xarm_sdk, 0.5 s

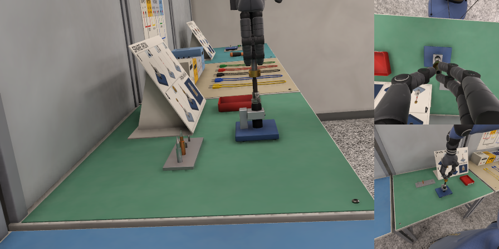R 535 -23 207, 0 0 -100, -18 98 0, 1, tips 0 -14 176, 15 12 178, -15 9 178. Base. Camera 353 1046 337, 33 -91 -26, -95 -31 -11
arm.set_servo_cartesian([534.9, -23.5, 207.0, 179.8, 0.0, -169.4])
arm.set_gripper_position(8)
arm.move_thumb(0.0, -13.6, 176.3)
arm.move_index(15.2, 11.8, 177.7)
arm.move_middle(-15.2, 8.8, 177.9)
base.move(0.0, 0.0, 0.0)

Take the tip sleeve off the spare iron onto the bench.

arm.set_servo_cartesian([534.0, -23.1, 234.6, 179.9, 0.0, -169.4])
arm.set_gripper_position(0)
arm.move_thumb(0.0, -11.4, 175.6)
arm.move_index(15.2, 10.3, 177.2)
arm.move_middle(-15.2, 6.0, 176.8)
base.move(0.1, 0.0, 0.0)
